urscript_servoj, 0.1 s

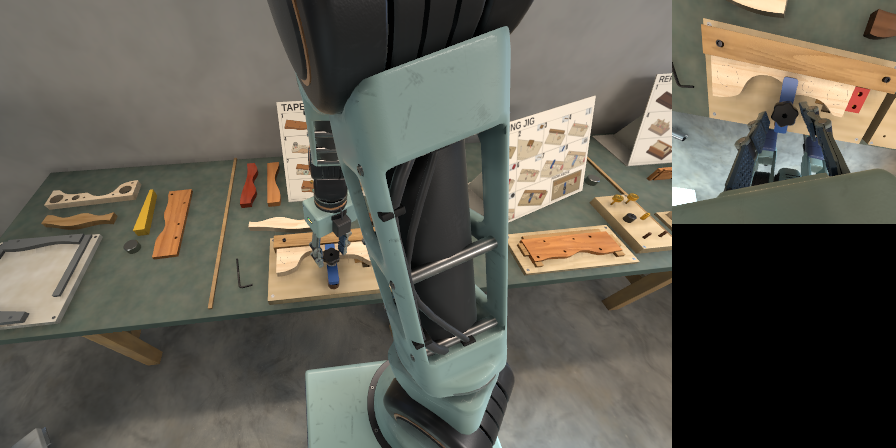R joints -46 19 -34 131 20 35 150, 366 97 104, -1 1 -100, 44 -90 -1, 55. Torso joints 430. Base. Camera -5 127 680, 62 -7 -78, -11 -99 0
servoj([-0.8055, 0.3347, -0.5943, 2.2897, 0.3546, 0.6064, 2.6229])
rq_move(154)
set_torso([0.430])
set_base([0.000, 0.000, 0.0000])

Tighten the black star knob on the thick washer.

servoj([-0.7142, 0.3179, -0.4859, 2.2879, 0.2804, 0.5915, 2.2248])
